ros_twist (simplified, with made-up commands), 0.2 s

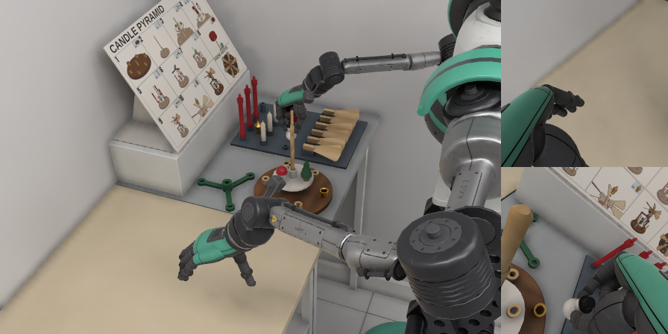R 461 -239 141, 0 -1 -100, 99 -11 0, 5, tips 15 32 124, 16 61 126, 7 44 64, -10 41 57, -22 41 52. L 406 358 227, -1 0 -100, -100 0 1, 96, tips 15 12 123, 21 -106 124, 4 -106 125, -13 -107 122, -28 -104 102. Base. Camera 45 1028 1075, 31 -72 -62, -93 -35 -6

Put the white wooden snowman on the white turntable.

right_twist: {linear: {x: -0.060, y: 0.197, z: -0.023}, angular: {x: 0.01, y: 0.00, z: 0.72}}
right_gripper: {position: 0.000}
right_thumb: {thumb_x: 0.000, thumb_y: 0.000, thumb_z: 0.000}
right_index: {index_x: 0.000, index_y: 0.000, index_z: 0.000}
right_middle: {middle_x: 0.000, middle_y: 0.005, middle_z: -0.002}
right_ring: {ring_x: 0.001, ring_y: 0.005, ring_z: -0.006}
right_little: {little_x: -0.001, little_y: 0.005, little_z: -0.003}
left_twist: {linear: {x: 0.000, y: 0.000, z: 0.000}, angular: {x: 0.00, y: 0.00, z: 0.00}}
left_gripper: {position: 0.096}
left_thumb: {thumb_x: 0.000, thumb_y: 0.000, thumb_z: 0.000}
left_index: {index_x: 0.000, index_y: 0.000, index_z: 0.000}
left_middle: {middle_x: 0.000, middle_y: 0.000, middle_z: 0.000}
left_ring: {ring_x: 0.000, ring_y: 0.000, ring_z: 0.000}
left_little: {little_x: 0.000, little_y: 0.000, little_z: 0.000}
cmd_vel: {linear: {x: 0.000, y: 0.000}, angular: {z: 0.00}}
